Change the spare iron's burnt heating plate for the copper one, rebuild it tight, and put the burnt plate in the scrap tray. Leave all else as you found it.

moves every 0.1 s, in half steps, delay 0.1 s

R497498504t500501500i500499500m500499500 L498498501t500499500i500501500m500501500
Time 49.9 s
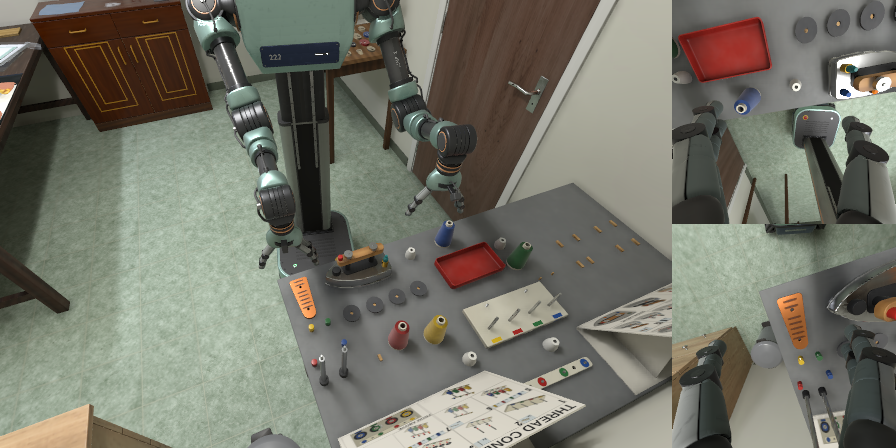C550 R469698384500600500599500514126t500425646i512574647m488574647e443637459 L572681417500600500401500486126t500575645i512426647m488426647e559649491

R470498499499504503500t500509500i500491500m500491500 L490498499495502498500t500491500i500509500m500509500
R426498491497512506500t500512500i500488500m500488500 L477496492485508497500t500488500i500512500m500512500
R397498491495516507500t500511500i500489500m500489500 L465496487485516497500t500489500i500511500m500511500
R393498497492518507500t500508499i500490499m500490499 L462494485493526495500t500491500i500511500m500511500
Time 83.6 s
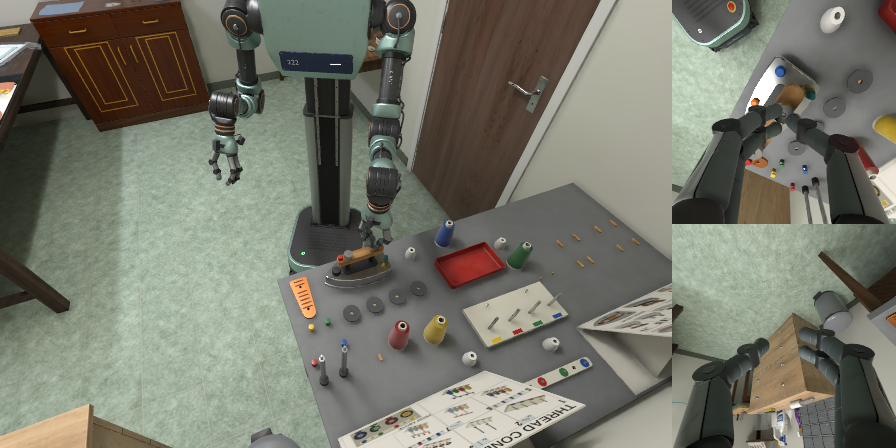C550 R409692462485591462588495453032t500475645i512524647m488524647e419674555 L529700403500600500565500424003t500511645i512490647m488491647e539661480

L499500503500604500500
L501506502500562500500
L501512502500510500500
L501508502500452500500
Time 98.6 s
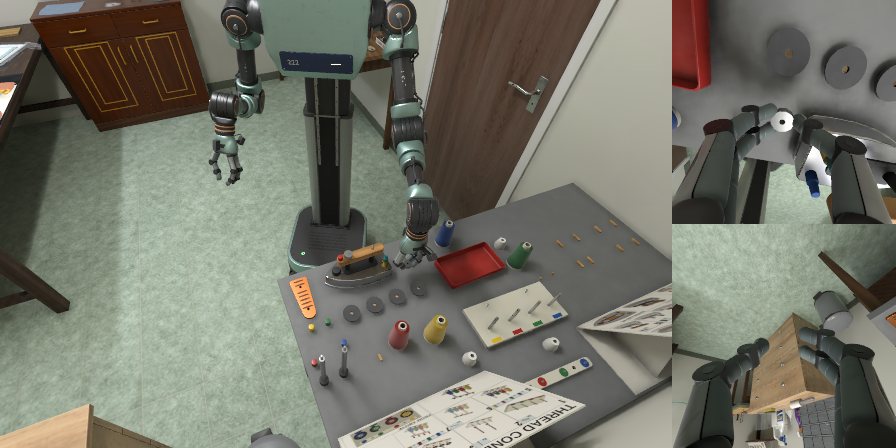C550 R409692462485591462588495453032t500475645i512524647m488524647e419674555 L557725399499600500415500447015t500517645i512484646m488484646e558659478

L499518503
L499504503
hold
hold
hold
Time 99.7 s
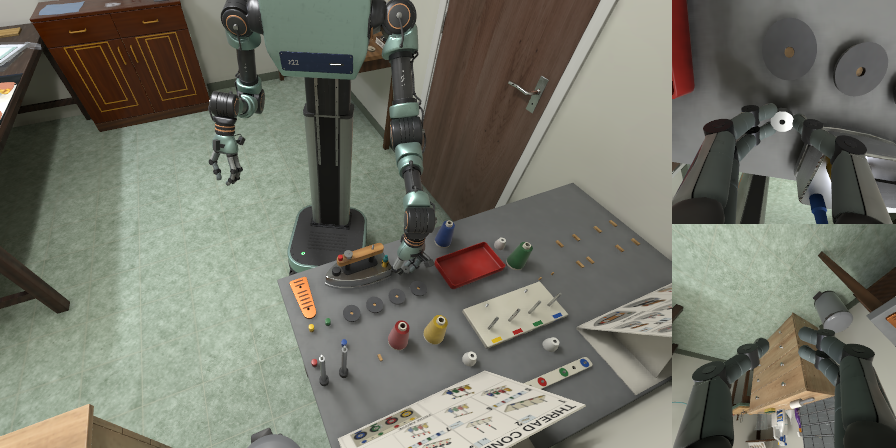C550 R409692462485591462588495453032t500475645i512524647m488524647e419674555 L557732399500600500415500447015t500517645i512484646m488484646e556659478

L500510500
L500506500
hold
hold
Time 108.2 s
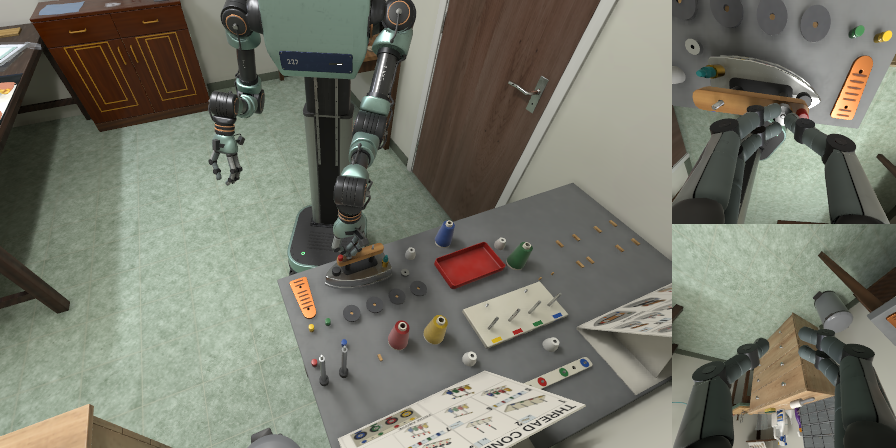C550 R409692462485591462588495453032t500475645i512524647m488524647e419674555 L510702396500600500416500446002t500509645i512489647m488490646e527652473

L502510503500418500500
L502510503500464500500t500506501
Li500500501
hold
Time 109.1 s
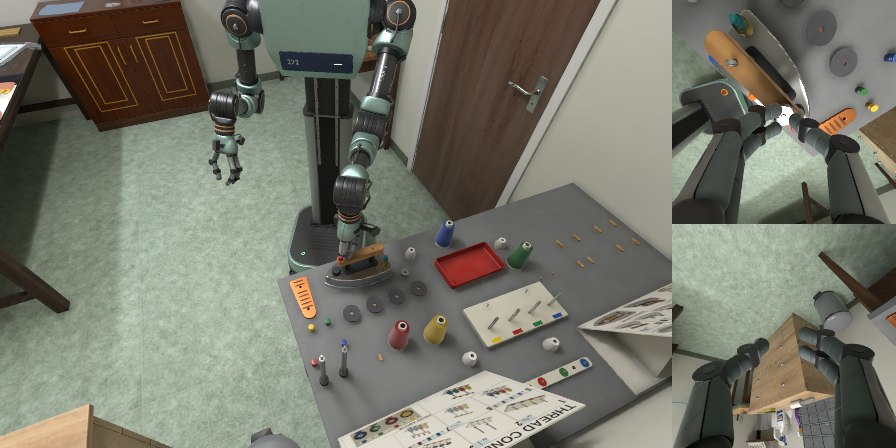C550 R409692462485591462588495453032t500475645i512524647m488524647e419674555 L511701395500600500456500410007t500515647i512490648m488490646e527652473

L500496504498604501500t500496499i500501499
L500496504498612501500t500497499
L502498503500616500500
L501498502500614500500
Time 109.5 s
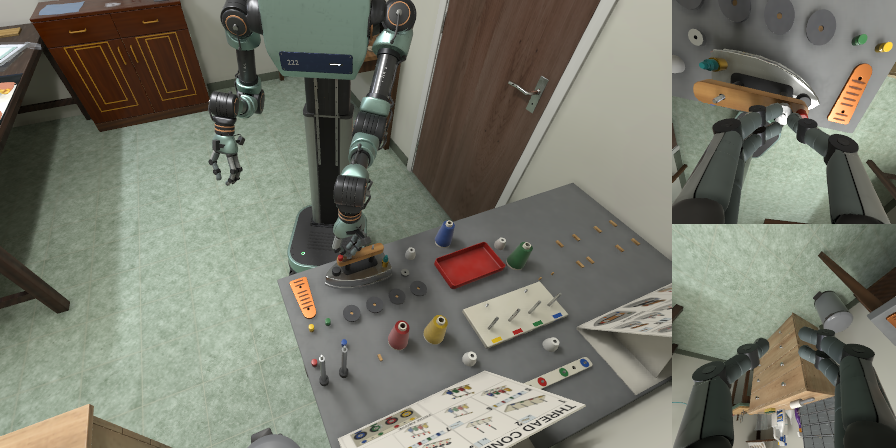C550 R409691462485591462588495453032t500475645i512524647m488524647e419674555 L511701396500600500406500467003t500511646i512491647m488490646e527652473

L500498500500612500500
L501498502500614500500
L501498502500616500500
L502498503500612500500
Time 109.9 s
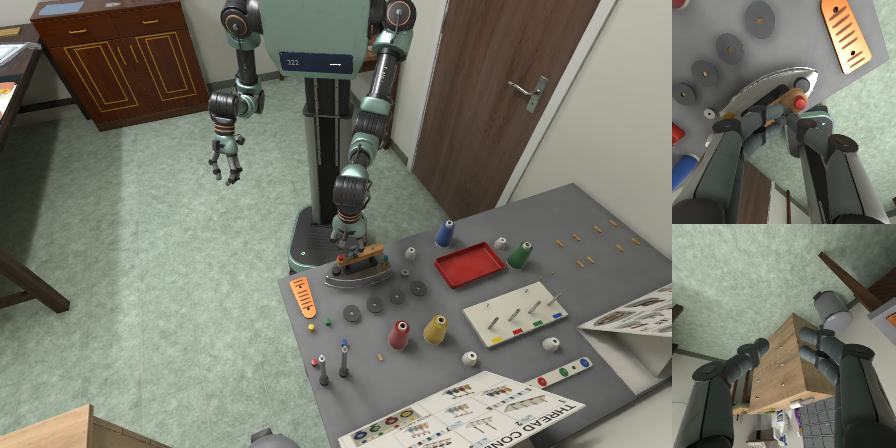C550 R409692462485591463588495453032t500475645i512524647m488524647e419674555 L510701396500600500408500539003t500511645i512491647m488490646e527652473

L501498502500614500500
L501498502501614502500
L501498502501614502500
L501498502500612500500
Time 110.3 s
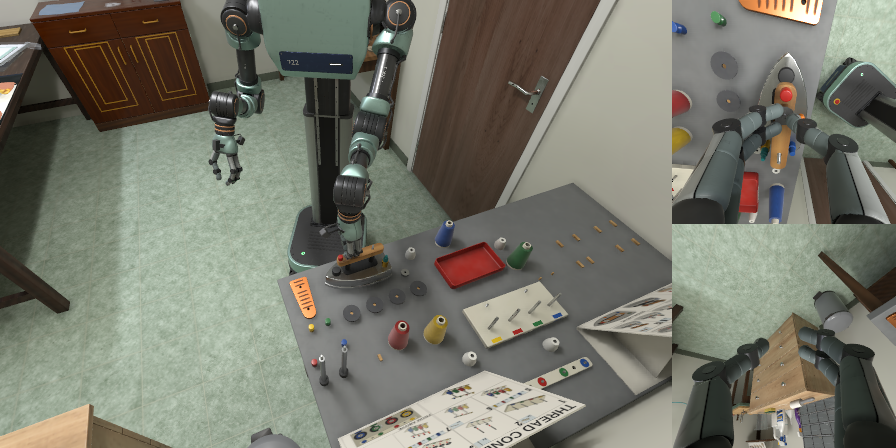C550 R409692462485591462588495453032t500475645i512524647m488524647e419674555 L510701396500600500469500595003t500511645i512491647m488490646e527652473

L501498502500614500500
L501498502500614500500
L501498502498614501500
L501498502498612501500
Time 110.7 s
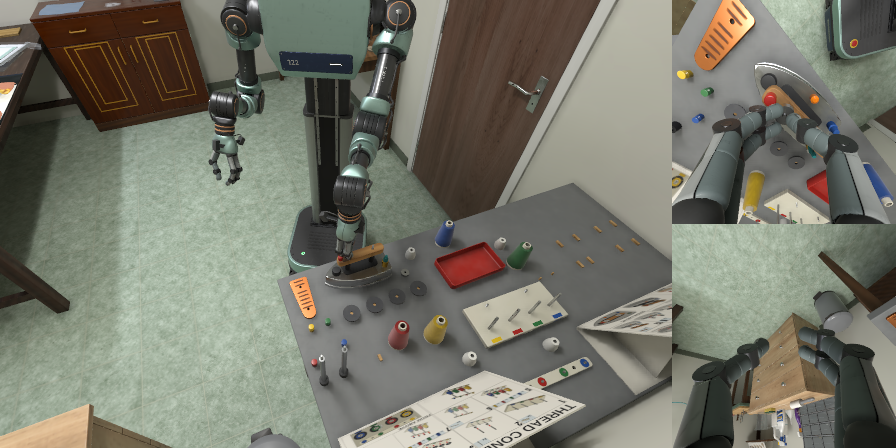C550 R409692462485591462588495453032t500475645i512524647m488524647e419674555 L510701396500600500551499586003t500511645i512491647m488490646e527652473

L502498503500614500500
L502500503500616500500
L501500502500612500500
L501498502500614500500
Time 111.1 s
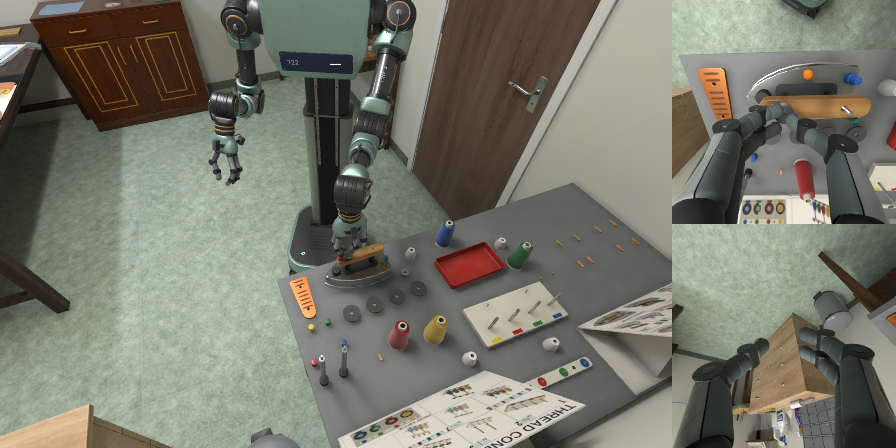C550 R409692462485591462588495453032t500475645i512524647m488524647e419674555 L511701396500600500598500519003t500511645i512491647m488490646e527652473

L501496502500614500500
L501498502500616500500
L501498502500612500500
L501498502500614500500
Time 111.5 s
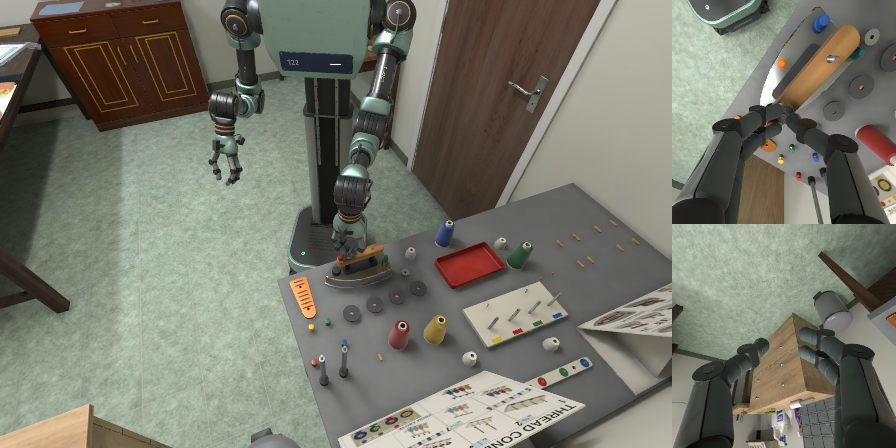C550 R409692462485591462588495453032t500475645i512524647m488524647e419674555 L510701396500600500579500439003t500511645i512491647m488490646e527652473

L501498502500614500500
L501502502500592500500
L501508502498548501500
L502510503498492501500
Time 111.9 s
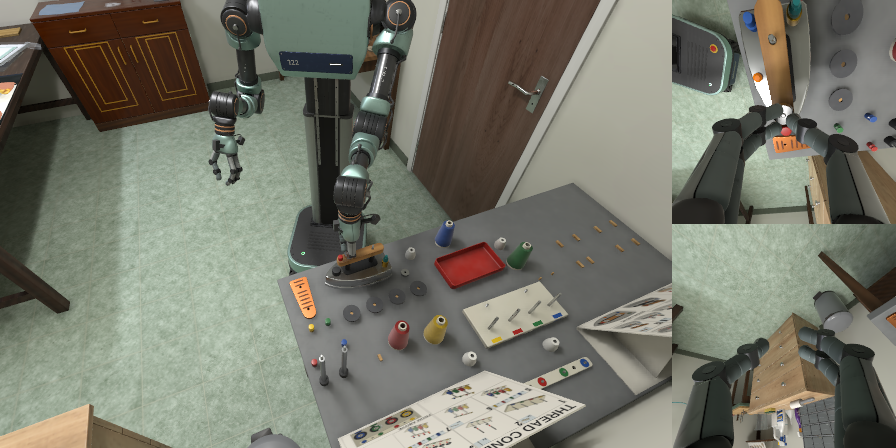C550 R409692462485591462588495453032t500475645i512524647m488524647e419674555 L511701395500600501512501401003t500511645i512491647m488490646e527652473

L502508503500436500500
L501508502502400499500i500499501
L501508502500386500500i500498501m500500501
L501508502500382500500i500497501
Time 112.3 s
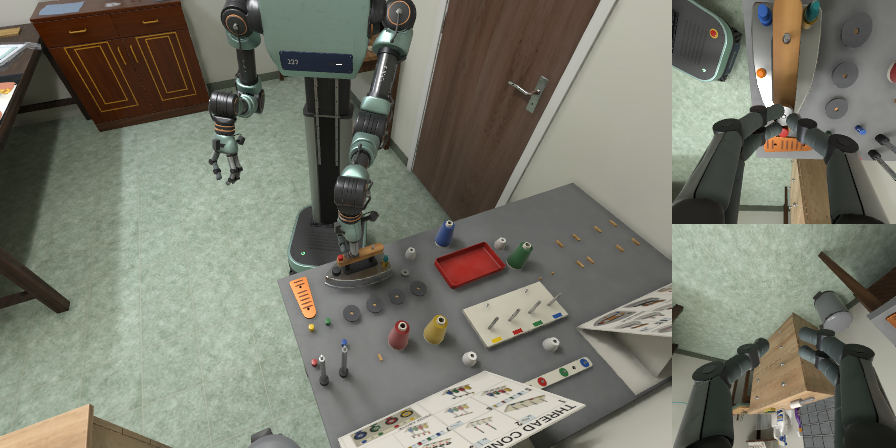C550 R409691463485591462588495453032t500475645i512524647m488524647e419674555 L511702396500600500545500411003t500511646i512492646m488491646e527652473

L501508502500384500500
L501508502500384500500t500499500
L501508502500384500500i500496502
L501506502502382499500m500499502
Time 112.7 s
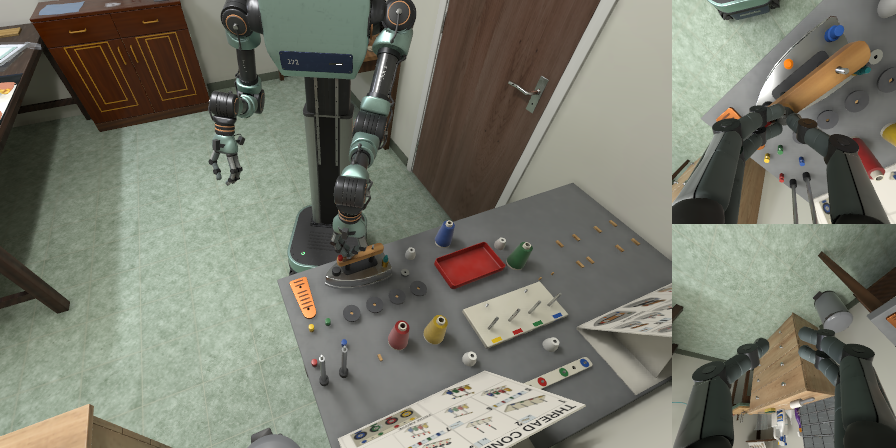C550 R409692462485591462588495453032t500475645i512524647m488524647e419674555 L511702396500600500597500475003t500512646i512492646m488491646e527652473

L501506502503384501500m500498502
L501508502500384500500t500498499i500495502
L502508503500384500500
L502508503500382500500t500497499m500497502
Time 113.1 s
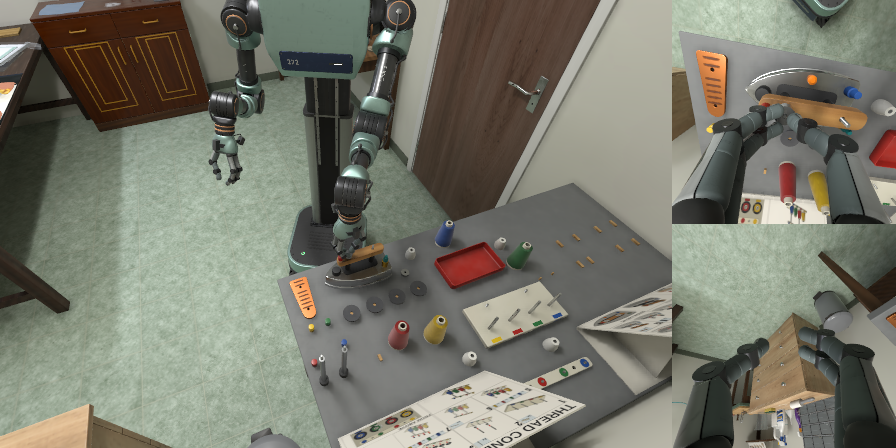C550 R409692462485591462588495453032t500475645i512524647m488524647e419674555 L511702395500600500583500556003t500512646i512492646m488492646e527652473

L499508503500384500500i500495502m500496502
L499508503502386499500t500496499
L499508503501384502500i500494502
L499508503501386502500t500496498m500496502
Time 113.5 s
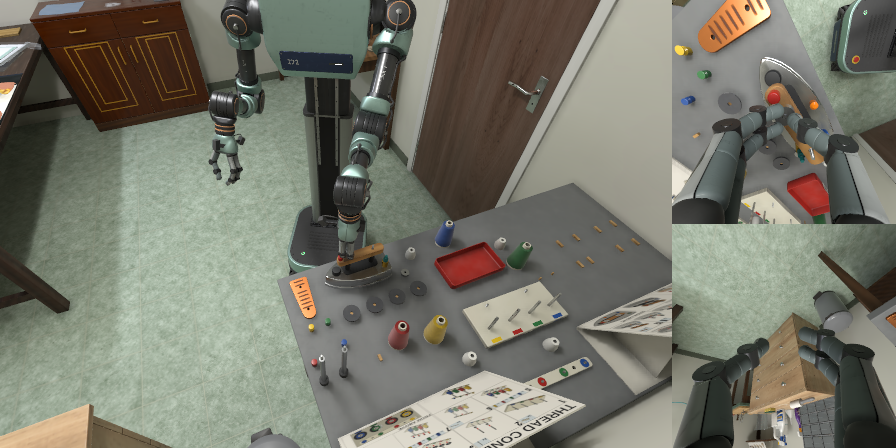C550 R409691462485591462588495453032t500475645i512524647m488524647e419674555 L511702395501600500511500599003t500512646i512492646m488492646e527652473

L501508502501384502500t500496498m500496502
L501508502500384500500t500496498i500495502m500496502
L501508502500382500500
L501508502501382502500t500495498
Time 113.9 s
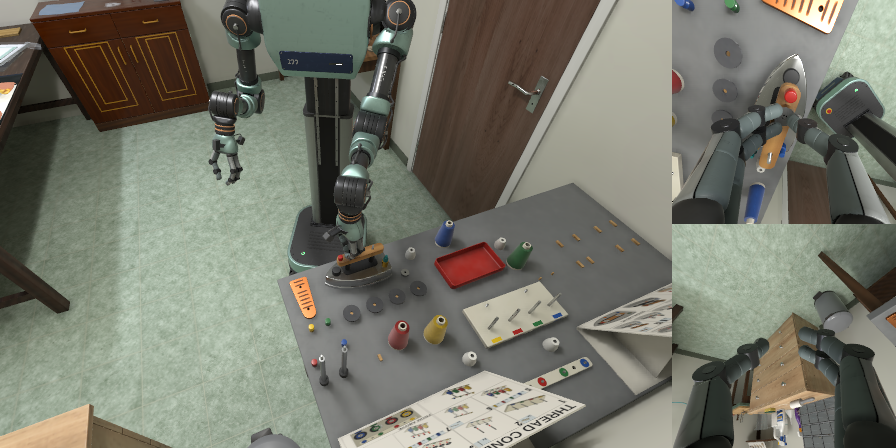C550 R409692462485591462588495453032t500475645i512524647m488524647e419674555 L511701396500600500434501575004t500512646i512490647m488491647e527652473

L501508502501382502500
L502508503503384501500t500499500
L499508507501384502500t500502501i500502499m500498501
L499508507500384500500t500503501i500504498
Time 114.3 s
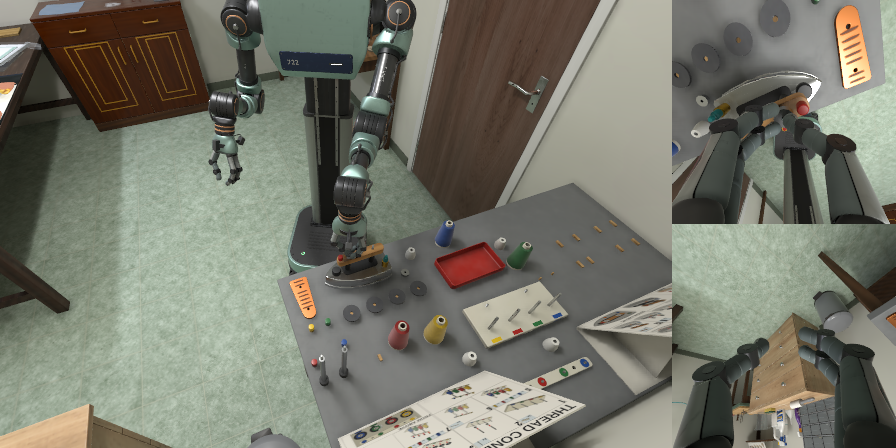C550 R409692462485591462588495453032t500475645i512524647m488524647e419674555 L511701395500600500400500499002t500507644i512486648m488489647e527652472

L499508507500384500500m500499501
L498508505501382502500
L498508505501392502500i500501500
L498508505501434502500m500500501
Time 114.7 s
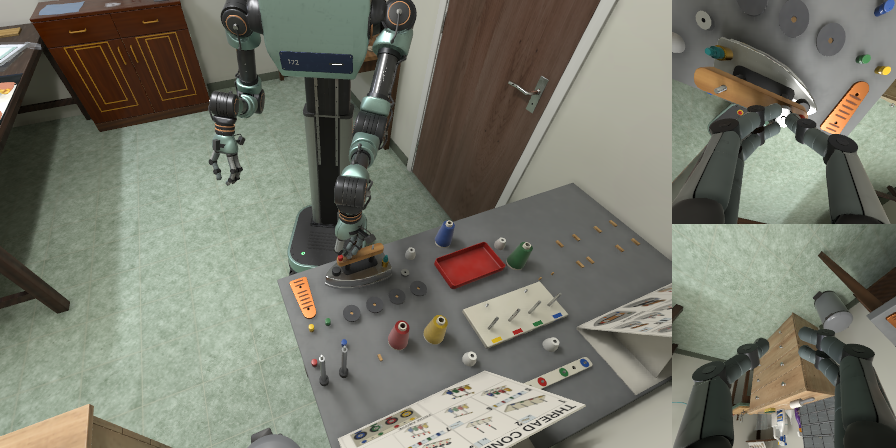C550 R409691462485591462588495453032t500475645i512524647m488524647e419674555 L511701395500600500435500424004t500510645i512490646m488489647e527652473

hold
L497508504m500500501
hold
L497506504
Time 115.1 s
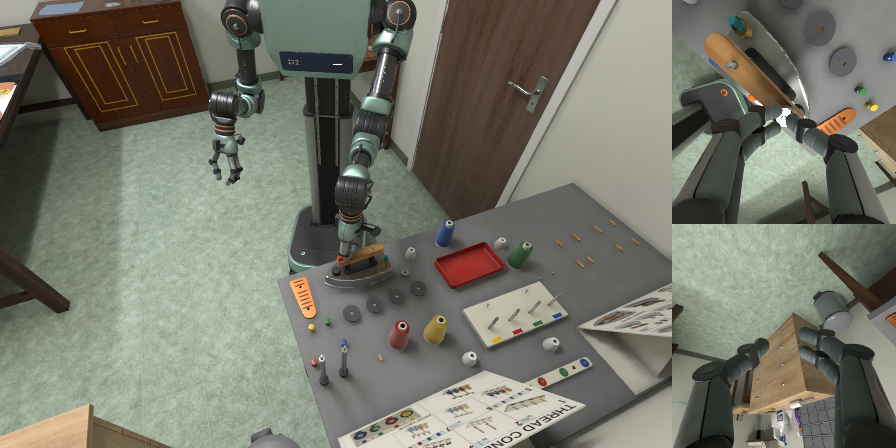C550 R409691462485591462588495453032t500475645i512524647m488524647e419674555 L511701395500600500458500409003t500510645i512490647m488490647e527652473

L497500504m500500501
L497494504500510500500
L497494504500550500500
L499496503500590500500
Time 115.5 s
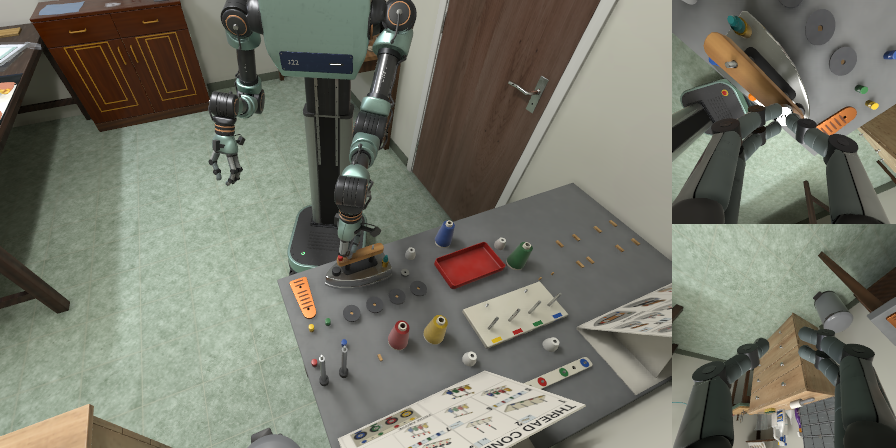C550 R409692462485591463588495453032t500475645i512524647m488524647e419674555 L511701396500600500455500411003t500510645i512490647m488490647e527652473

L502496503500610500500m500501499
L501496502500612500500
L501498502500614500500
L501498502498612501500
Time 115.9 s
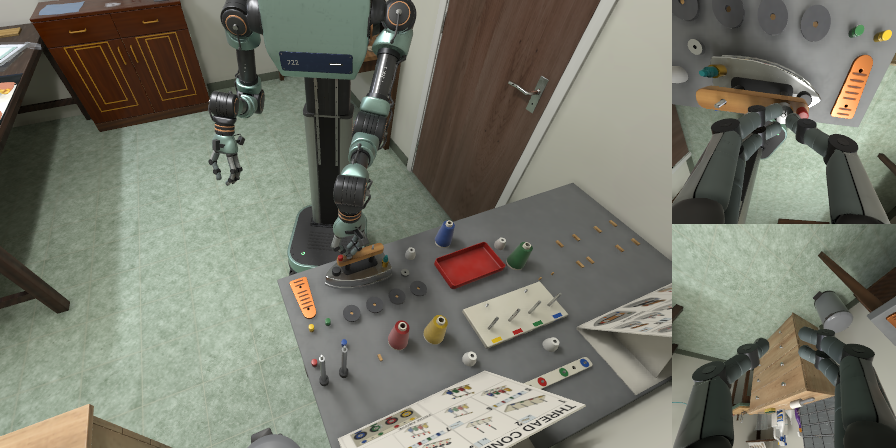C550 R409691462485591462588495453032t500475645i512524647m488524647e419674555 L510701396500600501406500465003t500510645i512490647m488490647e527652473

L501498502498614501500
L501498502500616500500
L502500503500612500500
L502498503500616500500
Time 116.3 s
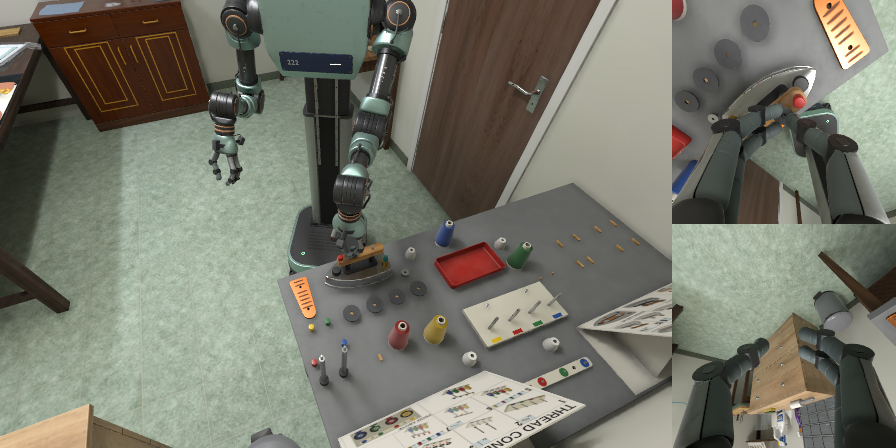C550 R409692462485591462588495453032t500475645i512524647m488524647e419674555 L510701396500600500411500546003t500510645i512490647m488491647e527652473

L501498502500612500500
L501498502500616500500
L501500502500614500500
L501498502500614500500
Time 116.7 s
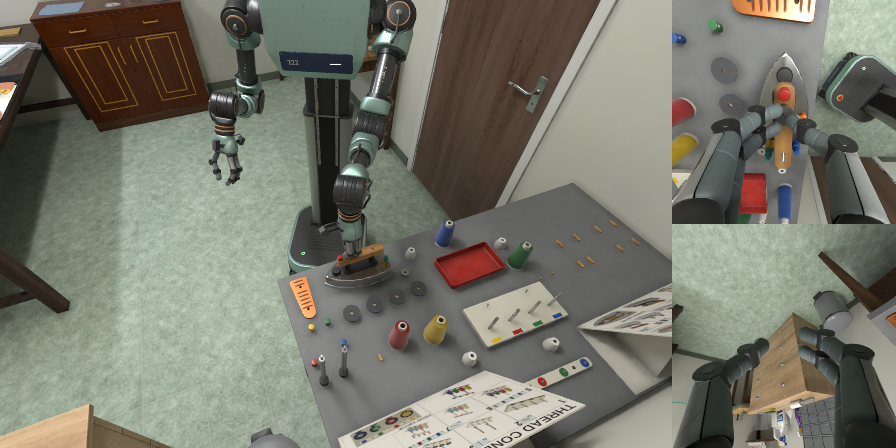C550 R409692462485591462588495453032t500475645i512524647m488524647e419674555 L510701396500600500476500597003t500510645i512490647m488491647e527652473

L501498502500612500500
L501498502500616500500
L502498503500614500500
L502498503500612500500
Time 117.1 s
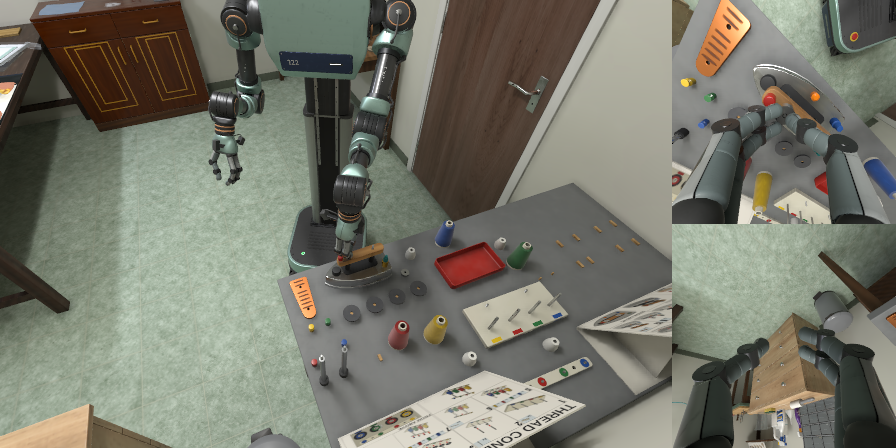C550 R409692462485591462588495453032t500475645i512524647m488524647e419674555 L510701396500600500558500582003t500510645i512490647m488491647e527652473

L501498502500612500500
L501498502500614500500
L501498502500612500500
L501498502500614500500
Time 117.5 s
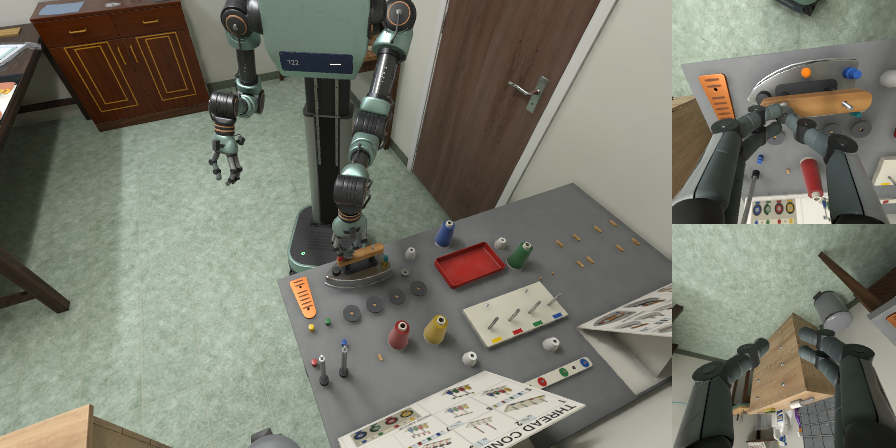C550 R409692462485591462588495453032t500475645i512524647m488524647e419674555 L510701396500600500599500511003t500510645i512490647m488491647e527652473

L501498502500614500500
L501498502500614500500
L501498502500614500500
L501498502500612500500
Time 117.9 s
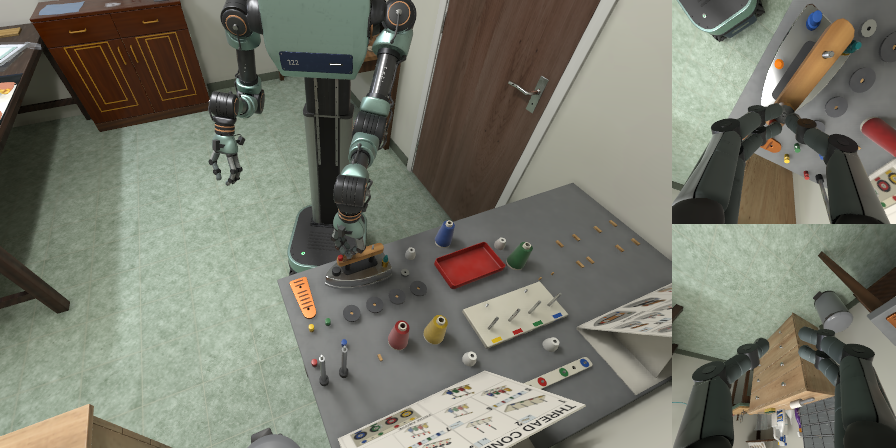C550 R409692462485591462588495453032t500475645i512524647m488524647e419674555 L510701396500600500573500432003t500510645i512490647m488491647e527652473

L501498502500612500500
L502504503500574500500
L502510503
L501510502500468500500
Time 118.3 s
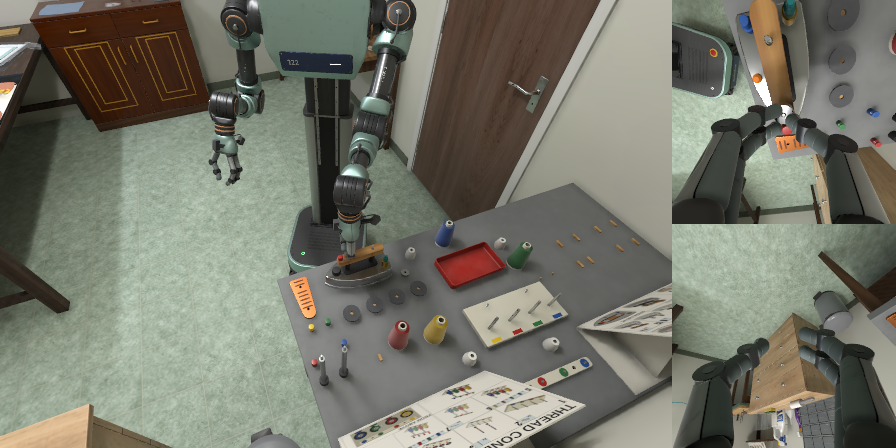C550 R409692462485591462588495453032t500475645i512524647m488524647e419674555 L510701396500600500510500400003t500510645i512490647m488491647e527652473

L501508502500418500500
L501508502500392500500
L501508502500386500500
L501508502500384500500t500501501
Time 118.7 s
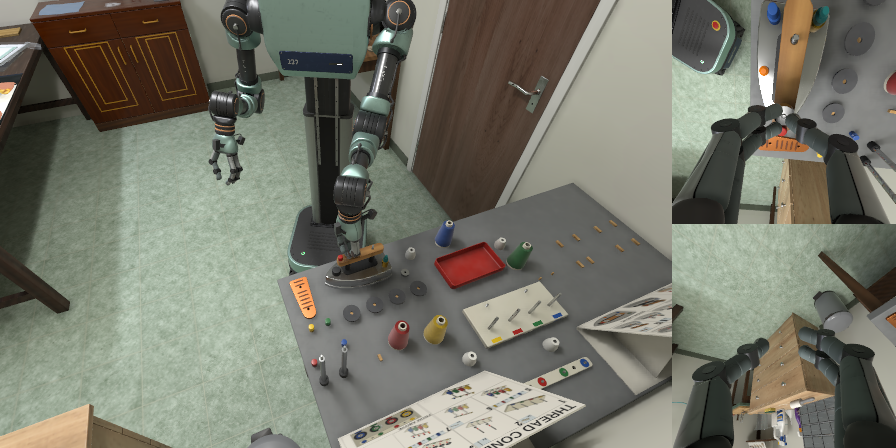C550 R409692463485591462588495453032t500475645i512524647m488524647e419674555 L511701396500600500554500416003t500510645i512490646m488491646e527652473

L501508502500382500500
L501508502500382500500
L501508502501384502500
L500508504501384502500
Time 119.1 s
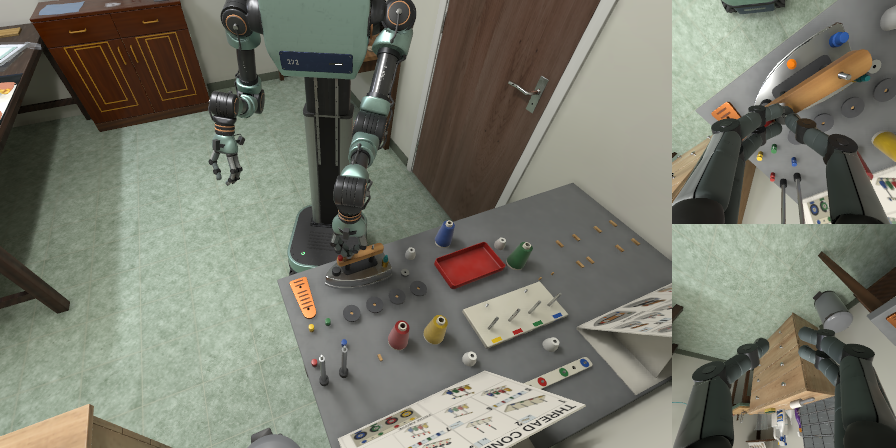C550 R409692462485591462588495453032t500475645i512524647m488524647e419674555 L511701395500600500599499485002t500510645i512491646m488491646e527652473

L500508504501386502500
L498508505501384502500t500502501
L498508505501384502500
L498508505501382502500
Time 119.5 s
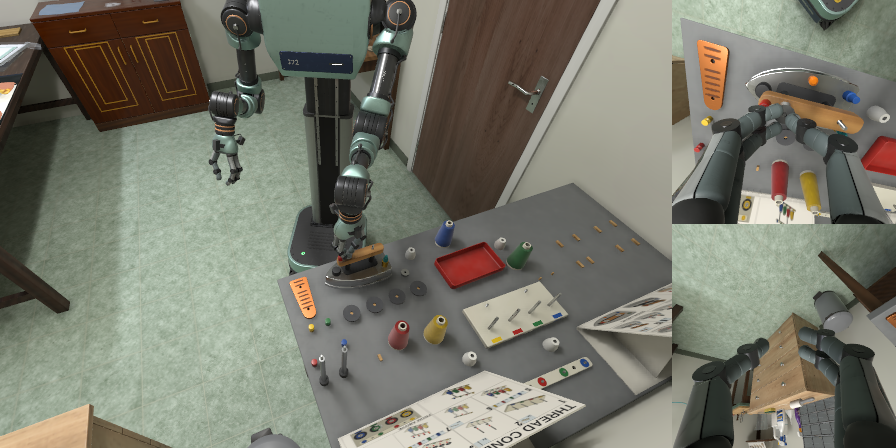C550 R409692462485591462588495453032t500475645i512524647m488524647e419674555 L511701395500600500569500572003t500510645i512491646m488491646e527652473

L498508505501384502500
L497508504500384500500
L497508504500384500500
L497508502501384502500
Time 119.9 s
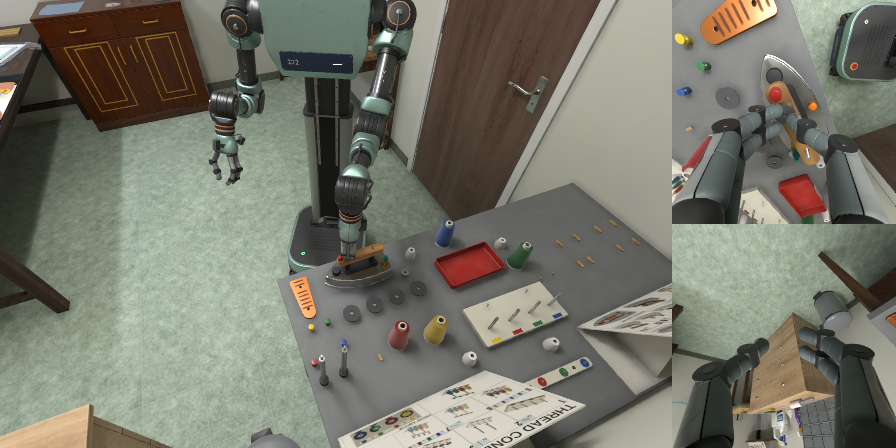C550 R409691462485591462588495453032t500475645i512524647m488524647e419674555 L511701395500600500503500600003t500511645i512491646m488491647e527652473

L497508502501384502500
L497508502500384500500
L497508502500382500500
L497508502500382500500
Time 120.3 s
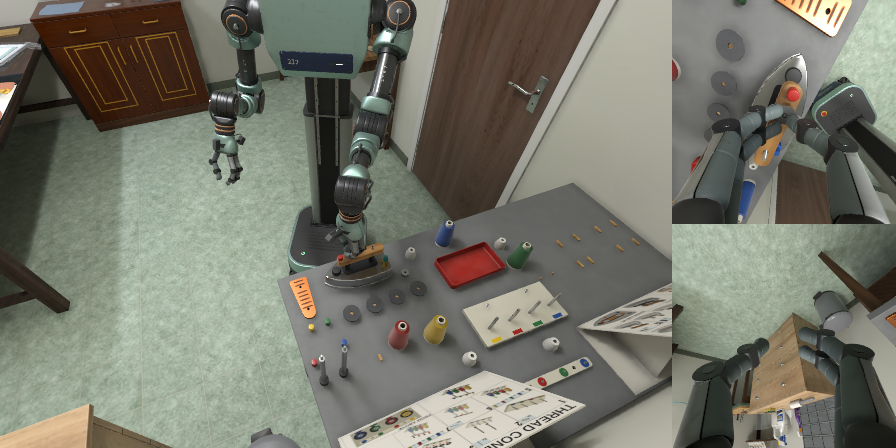C550 R409691462485591462588495453032t500475645i512524647m488524647e419674555 L511701396500600501427500568003t500511645i512491646m488491646e527652473

L498508501500384500500
L498508501500384500500
L500508500500382500500
L500508500500384500500t500502502
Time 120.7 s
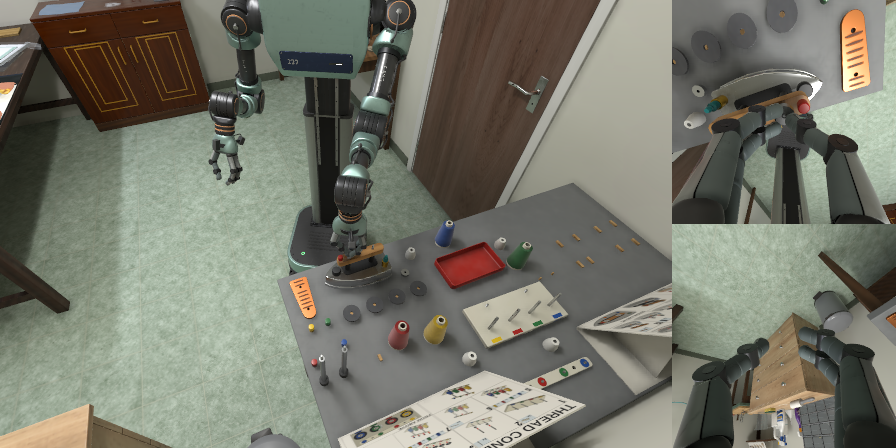C550 R409692462485591462588495453032t500475645i512524647m488524647e419674555 L511701396500600501401500489003t500510645i512491646m488490647e527652473

L500508500499384498500
L500508500499384498500t500503502
L501508502500408500500
L501508502500454500500
